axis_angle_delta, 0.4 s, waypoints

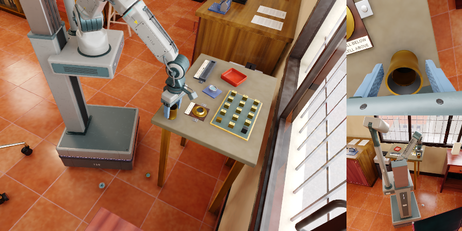R 469 -356 837, 0 1 -100, -60 -80 -1, 66. Base. Camera 423 -1013 1516, 5 68 -73, 100 2 9

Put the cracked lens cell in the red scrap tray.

position: 0.0 0.0 1.6; rotation: -0.22 0.31 0.93 0.6
base: 0.0 0.0 0.0
